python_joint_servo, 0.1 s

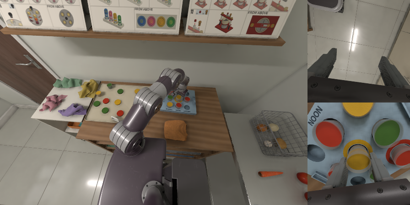R joints 123 62 19 56 -1 37 5, -236 -638 67, -6 -9 -99, 79 -61 0, 49. L joints 43 18 30 101 0 30 -43, 321 431 192, 0 0 -100, 0 100 0, 94. Torso joints 807. Base. Head -86 57. Camera -56 -71 840, 4 -54 -84, -100 -7 0
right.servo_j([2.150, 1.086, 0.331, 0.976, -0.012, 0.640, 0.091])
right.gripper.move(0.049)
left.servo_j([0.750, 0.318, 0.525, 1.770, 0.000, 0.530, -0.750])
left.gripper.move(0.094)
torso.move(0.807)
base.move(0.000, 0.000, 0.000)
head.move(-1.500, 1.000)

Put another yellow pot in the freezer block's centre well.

right.servo_j([2.150, 1.113, 0.332, 0.960, -0.012, 0.625, 0.090])
right.gripper.move(0.043)
head.move(-1.498, 1.000)
